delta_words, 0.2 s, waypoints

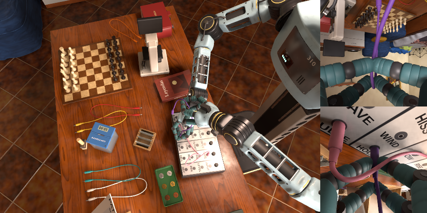R 66 1024 342, -33 77 -55, 85 -1 -52, 3, tips 18 -8 129, 19 11 130, -19 4 130, -19 -5 130. L 75 730 358, -60 50 63, -72 0 -69, 0, tips 19 4 110, 19 -6 110, -19 -7 129, -19 6 129. Base. Camera 1874, -2 90 44, 100 2 0

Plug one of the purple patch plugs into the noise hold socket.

R left 1 down 9 tipaway 0 close 3t500525485i500462472m500465470r500535471 L left 1 tipaway 0t500486487i500521478m500504499r500496499
